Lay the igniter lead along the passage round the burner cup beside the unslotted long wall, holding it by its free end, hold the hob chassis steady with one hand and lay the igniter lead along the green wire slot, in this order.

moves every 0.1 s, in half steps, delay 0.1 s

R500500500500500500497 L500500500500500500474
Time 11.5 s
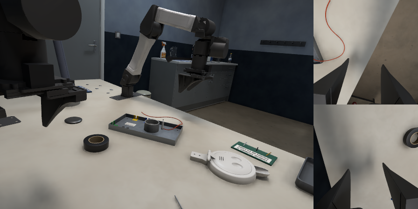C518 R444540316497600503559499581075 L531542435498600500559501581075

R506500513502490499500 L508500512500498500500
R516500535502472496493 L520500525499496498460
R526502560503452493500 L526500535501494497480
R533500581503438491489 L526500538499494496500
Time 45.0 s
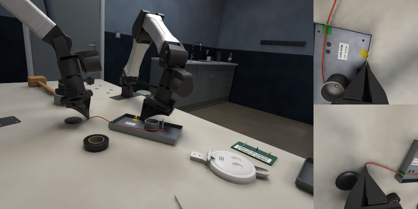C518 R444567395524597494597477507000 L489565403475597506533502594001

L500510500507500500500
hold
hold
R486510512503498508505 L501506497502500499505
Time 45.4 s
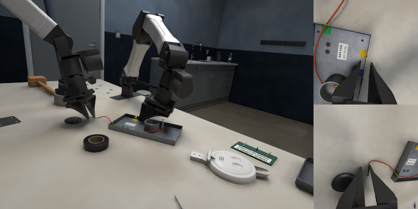C518 R446566396527596494596473506023 L489565403475596508534501594027

R485496510 L502492496496500498500
R482478505501498509504 L504474495491500497500
R485444506 L506440491481500493500
R486414507 L508410490472500490500
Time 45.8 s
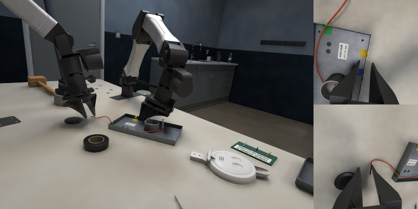C518 R444563396522597494597478507027 L490562403476597504533504594027

R494398509 L509398492466500489500
R498406508 L509408496467500491500
R497440507503500498500 L506442501479500495500
L501474504
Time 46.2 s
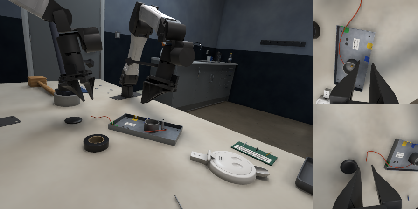C518 R443548396523597494597478508027 L492545401483598485534520592027

R496488505
hold
R500488507
hold
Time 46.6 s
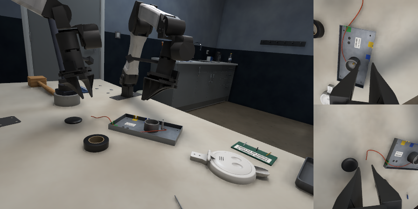C518 R442548396522597494597478508027 L492545401483598485534520592027

hold
hold
hold
hold
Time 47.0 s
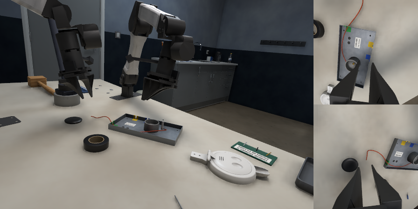C518 R442548396522597494597478508027 L492545401483598485534520592027

hold
hold
hold
hold
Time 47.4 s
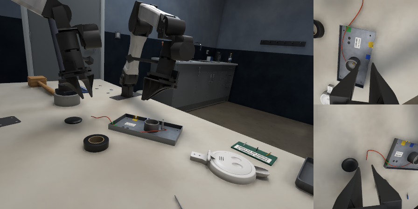C518 R442548396522597494597478508027 L492545401483598485534520592027

done
